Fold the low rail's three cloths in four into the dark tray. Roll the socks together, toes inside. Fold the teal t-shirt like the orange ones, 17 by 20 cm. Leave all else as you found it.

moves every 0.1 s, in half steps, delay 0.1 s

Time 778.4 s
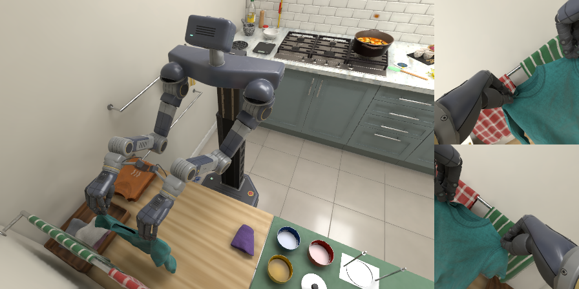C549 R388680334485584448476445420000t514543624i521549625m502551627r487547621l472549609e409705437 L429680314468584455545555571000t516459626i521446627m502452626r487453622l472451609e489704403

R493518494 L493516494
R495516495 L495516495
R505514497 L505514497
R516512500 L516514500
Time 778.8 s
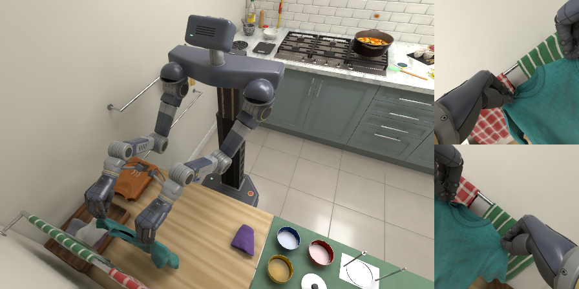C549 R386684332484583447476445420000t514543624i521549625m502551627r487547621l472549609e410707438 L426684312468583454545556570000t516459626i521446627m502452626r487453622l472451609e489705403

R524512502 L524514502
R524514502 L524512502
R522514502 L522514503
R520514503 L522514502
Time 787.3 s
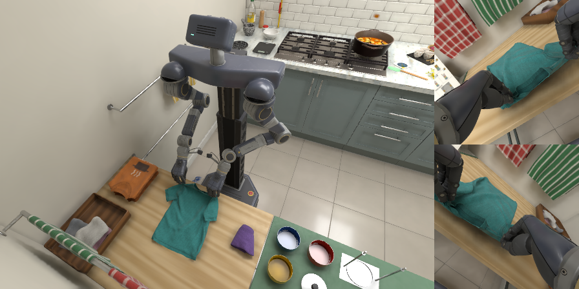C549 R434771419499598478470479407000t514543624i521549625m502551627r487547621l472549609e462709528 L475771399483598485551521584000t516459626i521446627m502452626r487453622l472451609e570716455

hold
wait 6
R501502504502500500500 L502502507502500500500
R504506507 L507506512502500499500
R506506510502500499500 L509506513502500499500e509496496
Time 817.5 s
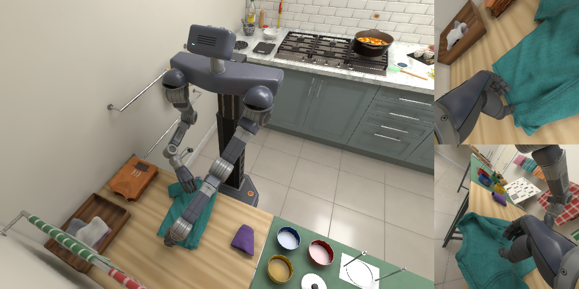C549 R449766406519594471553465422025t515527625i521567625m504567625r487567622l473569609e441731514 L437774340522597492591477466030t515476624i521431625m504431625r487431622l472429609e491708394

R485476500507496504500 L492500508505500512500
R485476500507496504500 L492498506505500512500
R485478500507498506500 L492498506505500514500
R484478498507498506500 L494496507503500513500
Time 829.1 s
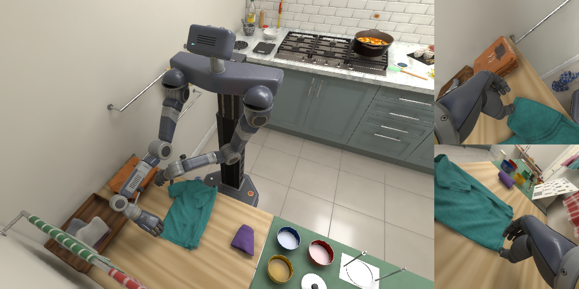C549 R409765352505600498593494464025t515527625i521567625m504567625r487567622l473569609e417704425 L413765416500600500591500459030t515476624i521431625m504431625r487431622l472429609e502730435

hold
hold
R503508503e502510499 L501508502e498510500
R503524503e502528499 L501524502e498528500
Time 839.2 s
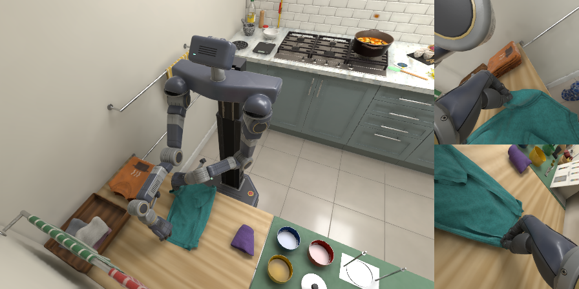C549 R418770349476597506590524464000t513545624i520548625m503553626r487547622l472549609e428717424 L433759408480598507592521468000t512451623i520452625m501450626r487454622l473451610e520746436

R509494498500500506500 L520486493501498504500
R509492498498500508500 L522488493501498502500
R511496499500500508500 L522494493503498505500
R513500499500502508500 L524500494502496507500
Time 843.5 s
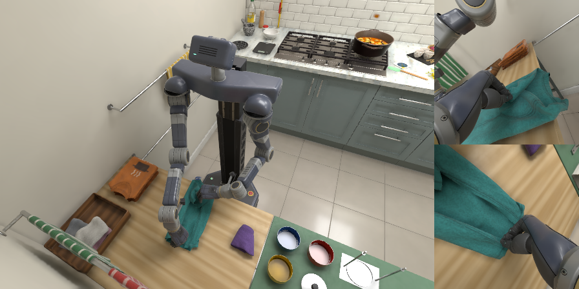C549 R431773343447584512575553460000t512545624i520548625m503554627r487547622l472549609e439715421 L463770395455589508588545484000t511450623i520452625m501450627r487454622l473451610e551744446

L509502496
L504500499500500500500
hold
hold
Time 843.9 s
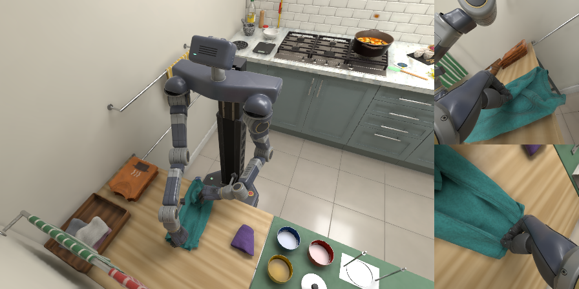C549 R431773343447584512575553460000t512545624i520548625m503554627r487547622l472549609e439715421 L465771394455589508588545484000t511450623i520452625m501450627r487454622l473451610e550745446

R500498502500500498500t505524489i499488495m501491495r500502500l500502500 L501498502t507481491i500511495m503509495r500498500l499498500
Rt504507496i500501499m501501497r500510501l499509501 L502498500t505498497i501498499m502500497r500493500l499493500
R501498502499502498500t503485501i501515501m501510499r500515500l499519500 L502498500500500498500t505513501i501486502m503486499r499483500l499482500
R501498502499502496500t503479501i501519501m501514500r500515500l500519500 L500498500t504521502i500482501m502484499r500481501l500481500
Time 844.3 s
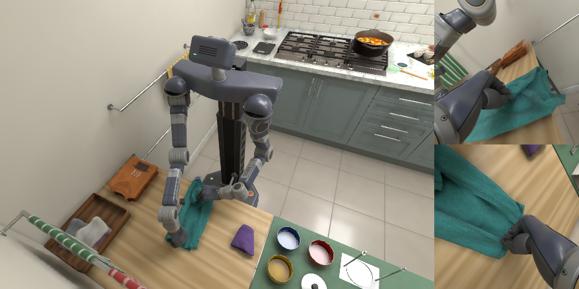C549 R431773343448585512575552460000t512545624i521550625m503556626r487553622l472555610e438714421 L465770394456589508588545484000t512449621i521451624m502447626r487449622l472447610e550745446

R501496502499500496500t503478501i500516500m500513500r501509499l501512499 L500498500499500498500t504527503i500486501m502484499r501488500
R500496500499500496500t500489500i500509500m500506500r500508499l501506499 L502498500t502519502i500490500m501492499r501492499l501493499
Rt500497499i500503499 L502498500499500498500t500508501m500498500
R501498502499500498500t500501500 L502498500l500499500
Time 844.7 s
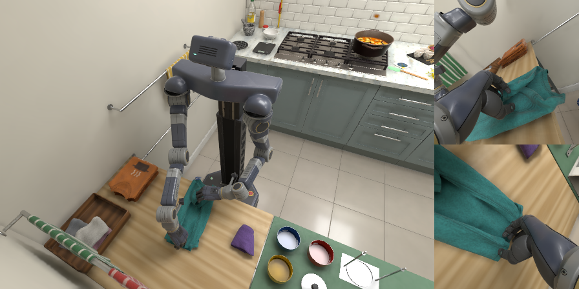C549 R431773343451586512577549459030t515524625i521568626m504569625r487567621l472571609e438714421 L465770394457590508588544484029t516476624i521434626m504430625r488432622l473429609e550745446

R501498502499500496500 Lt499499500
R501498502499502496500i500501500 L501496502499500498500i500499500
R504496499495502488500 L501490502499500489500
R507498498493502480500 L500482502498502483500
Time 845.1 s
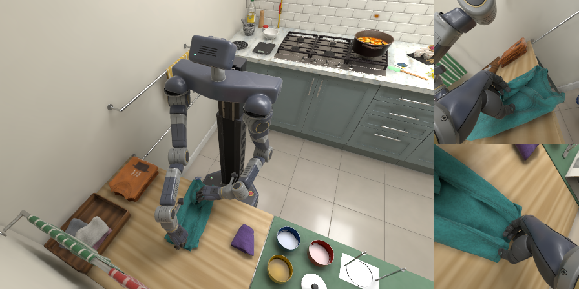C549 R432773343454588512578546458029t515525625i521569625m504569626r487569621l472572609e438714421 L466770393459591507590541484030t515476625i521431626m504431626r488430621l473429609e549745446

R507498498493502478500 L497478503496502483500
R507498498491502477500 L497478503495502480500
R507498498491502477500 L499478504495504480500
R506498500493500478500 L499480504497504481500
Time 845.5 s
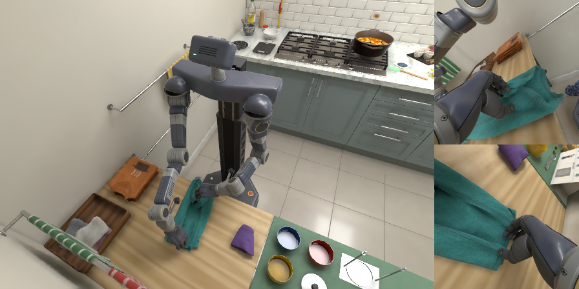C549 R434773341470595507584529455029t515525625i521569625m504569626r487569621l472572609e437716422 L466765394473596505594527481030t515475625i521431626m504431626r488430621l473429609e544746444

R506492501494502484500 L489486512496502483500
R503486505496504491500 L477494519494504482500
R501480504498502493500 L474496522494504482500
R501480504498502493500 L474496522496504483500
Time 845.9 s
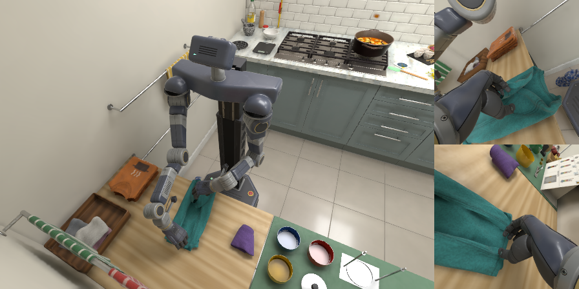C549 R436771341481598503586518452029t515525625i521569625m504569626r487569621l472572609e436718424 L463763396487599503597513477030t515475625i521431626m504431626r488430621l473429609e537747441

R501482504498502493500 L472496522496504483500
R501482504498502493500 L472496522496504484500
R501480504498504493500 L474496522494504484500
R501482504496504493500 L474496522494504482500
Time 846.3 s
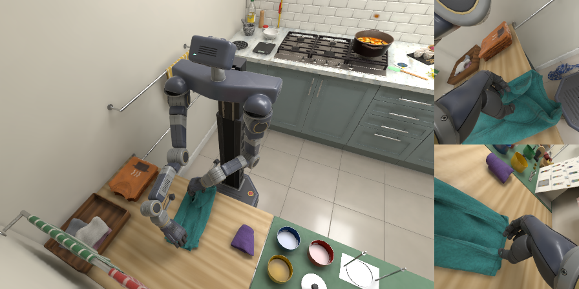C549 R436767342487599502586513450029t515525625i521569625m504569626r487569621l472572609e436719424 L458763400500600500597500475030t515475625i521431626m504431626r488430621l473429609e530747439

R501482504495502495500 L474498522496504483500
R500482506497504495500 L476498521496502484500
R495482513500506494500 L484504514497502489500
R486482521499510496500 L492512508498500493500
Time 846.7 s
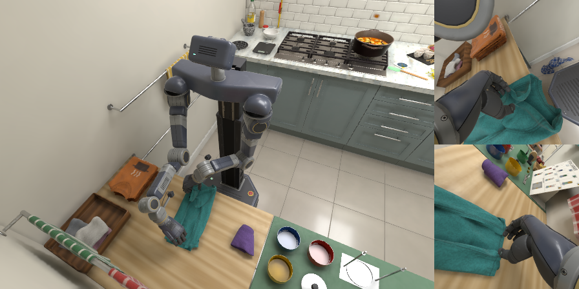C549 R436763342491600499585507447029t515525625i521569625m504569626r487569621l472572609e436721426 L453762404513599496595486473030t515475625i521431626m504431626r488430621l473429609e522746437

R483484525501512496500 L497514505499500496500
R483486525501512496500 L497514505499500498500
R481484524501510496500 L497514503499500498500
R481484524500510498500 L497516505499500496500
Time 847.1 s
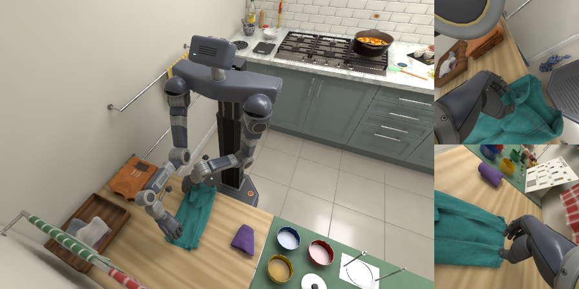C549 R432760347494600500580504440029t515525625i521569625m504569626r487569621l472572609e436725429 L452766405517598495595483473030t515475625i521431626m504431626r488430621l473429609e521746437

R481484524499512498500 L497516505499500496500
R483484525499512496500 L497514505499500496500
R483484525501512496500 L497514503499500496500
R482484522501510496500 L497514503497500497500
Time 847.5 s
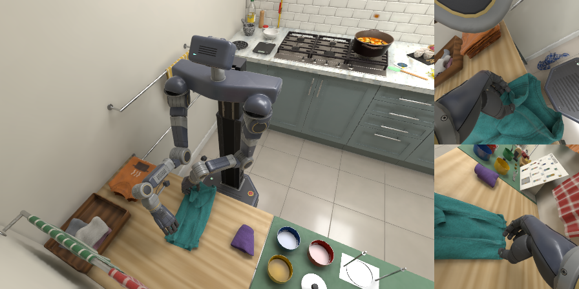C549 R428756352497600500575502433029t515525625i521569625m504569626r487569621l472572609e436728433 L451769406520598495594479473030t515475625i521431626m504431626r488430621l473429609e521746437

R482484522501510496500 L497514505497500497500
R483484525500512498500 L497514503499500496500
R487488528500510498500e507510512 L505508497
R489492528500508500500 L515502491
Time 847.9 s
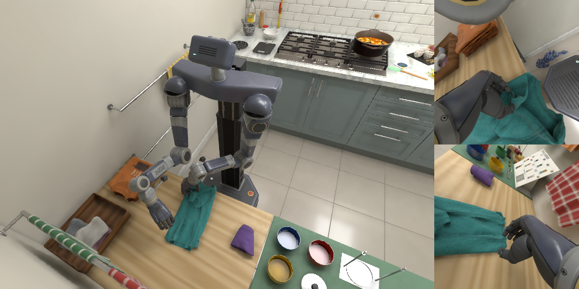C549 R424753357500600500569501427029t515525625i521569625m504569626r487569621l472572609e436731436 L450772406523597494593476473030t515475625i521431626m504431626r488430621l473429609e521746437

R489494526500510500500 L518498488
R491494529500510500500 L518498488
R491494529500508500500 L518500488
R489494528500508500500 L518500488
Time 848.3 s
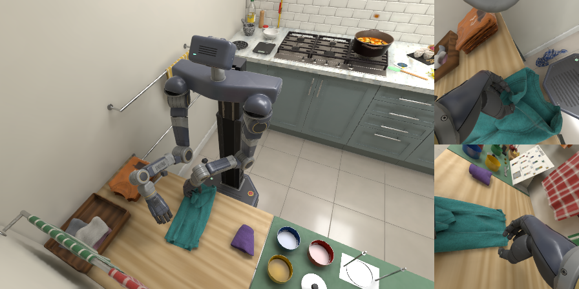C549 R422752363500600500563500423029t515525625i521569625m504569626r487569621l472572609e437733440 L454772403523597494593476473030t515475625i521431626m504431626r488430621l473429609e522746437

R489494528500510500500 L518498488
R491492529500510500500 L517498490
R491492529502510500500 L517500490
R489494526502508500500 L518500488
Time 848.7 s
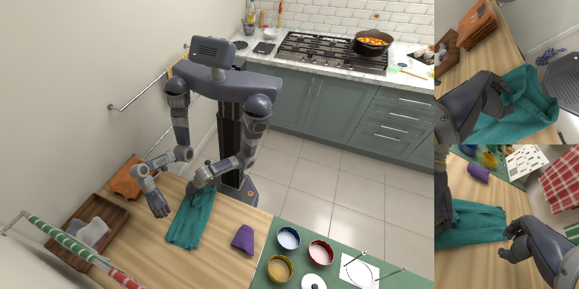C549 R419751369500600500557500418029t515525625i521569625m504569626r487569621l472572609e438736444 L457772400523597494593476473030t515475625i521431626m504431626r488430621l473429609e523747437

R489494528500508500500 L518500488
R489494528500510500500 L518498488
R489494528500510500500 L517498490
R491494529500510500500 L517500490
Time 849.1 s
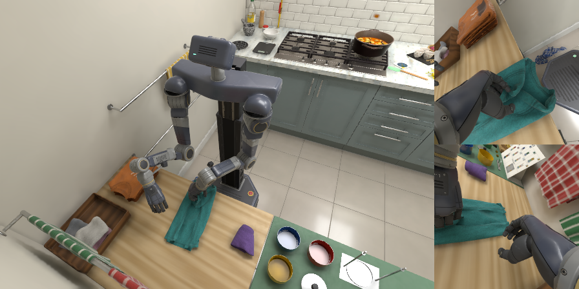C549 R416750375500600500551500414029t515525625i521569625m504569626r487569621l472572609e438738447 L461772397523597494593476473030t515475625i521431626m504431626r488430621l473429609e524747437

R491492527500508500500 L518500488
R489492528500508500500 L518500488
R489494528500510500500 L518500488
R491494529500510500500 L518498488
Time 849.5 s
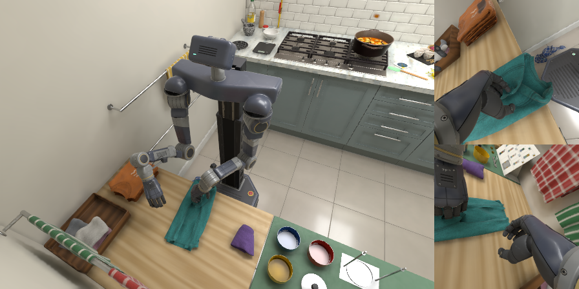C549 R413748381500600500545500411029t515525625i521569625m504569626r487569621l472572609e438740451 L465773395523597494593476473030t515475625i521431626m504431626r488430621l473429609e525747437

R491492527500508500500 L517498490
R489494526502508500500 L519500490
R489494528502510500500 L519500488
R489494528500510500500 L518500488
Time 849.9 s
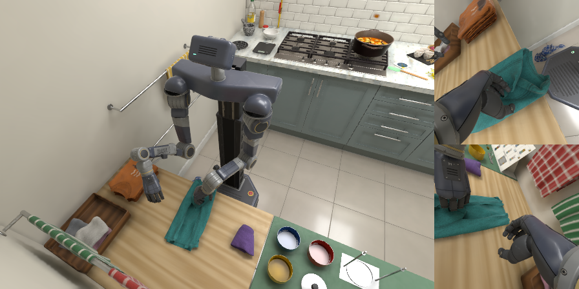C549 R411747387500600501539501408029t515525625i521569625m504569626r487569621l472572609e438741454 L469773392523597494593476473030t515475625i521431626m504431626r488430621l473429609e526747437

R491494529500510500500 L515498489
R493494529500508500500 L517496490
R499494527500508500500 L519488490499494504500
R508498525500510500500 L522480493500488506500
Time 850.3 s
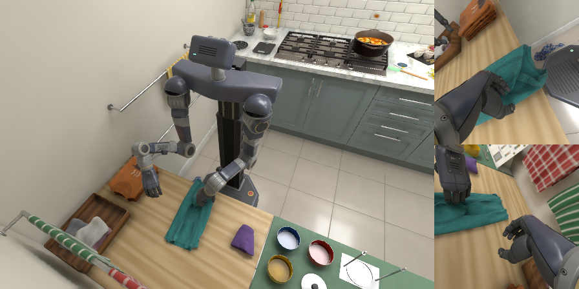C549 R409746393500600500532500405029t515525625i521569625m504569626r487569621l472572609e438743457 L472772389523597494594476474030t515475625i521431626m504431626r488430621l473429609e526747437

R514498524500508500500 L522474495502488509500
R514498526500508500500 L523474498502488509500
R514500526500510500500 L521474497500486506500
R512500526500508500500 L522474495500486506500
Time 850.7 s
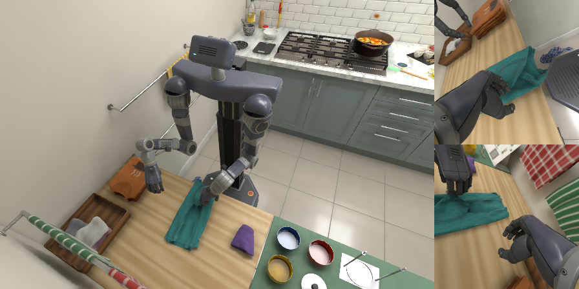C549 R411746398500600500525500403029t515525625i521569625m504569626r487569621l472572609e440745463 L477767388517598497597483483030t515475625i521431626m504431626r488430621l473429609e529747438

R513498524500508500500 L522476495502486509500
R514498524500510500500 L522476495502486509500
R514500526500510500500 L522474495502486507500
R513500524500508500500 L521476497500488506500
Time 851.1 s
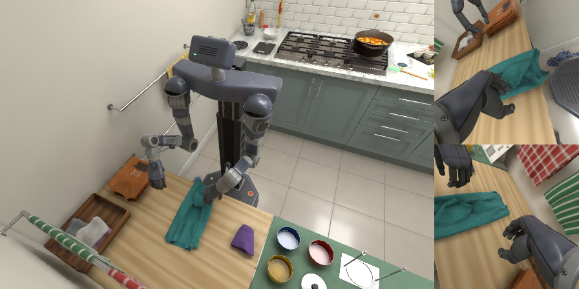C549 R414746404500600500518500402029t515525625i521569625m504569626r487569621l472572609e441746471 L481761387511599499599489494030t515475625i521431626m504431626r488430621l473429609e531747439

R507500514 L513486499
L504496501500498502500
hold
hold
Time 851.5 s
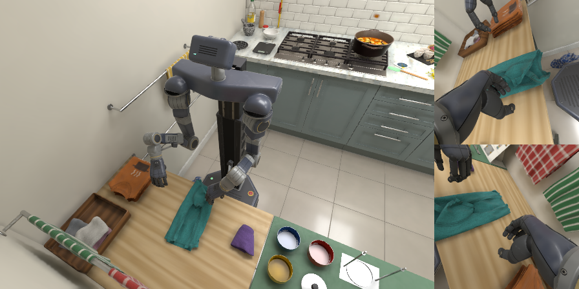C549 R415746406500600500515500401029t515525625i521569625m504569626r487569621l472572609e442747475 L483759386508600500600492498030t515475625i521431626m504431626r488430621l473429609e532747439

hold
L501498502
hold
R500500502
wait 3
R517504504500506500500 L508496502501492502500
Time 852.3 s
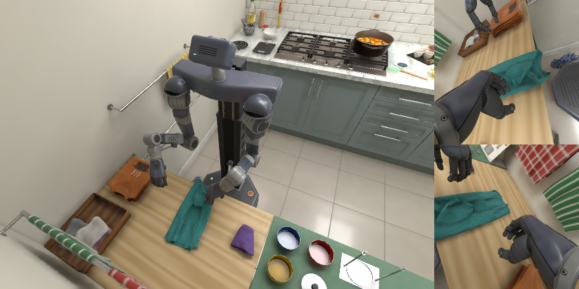C549 R415746406500600500515500401029t515525625i521569625m504569626r487569621l472572609e442747475 L483758386508600500600492498030t515475625i521431626m504431626r488430621l473429609e532747439

R536510505500512500500 L514494503502486507500
R542512506498512500500 L517494506502484509500
R540512506499512498500 L517494506502482507500
R540512506499512498500 L515494506502482507500
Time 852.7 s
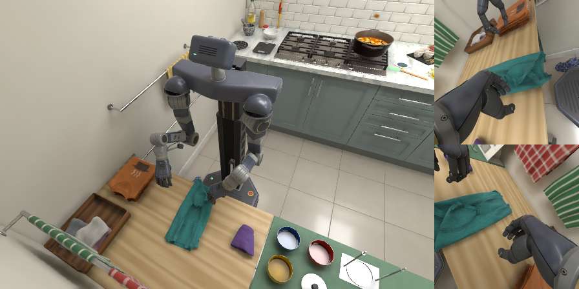C549 R422748407500600500508500400029t515525625i521569625m504569626r487569621l472572609e442747483 L486757387504600502600496508030t515475625i521431626m504431626r488430621l473429609e536747442

R540514504498512500500 L513496505502482507500e543494517
R538514504498512500500 L515496506500482506500
R538512506499512498500 L515494506500484508500
R540512506499512498500 L515494506502484509500
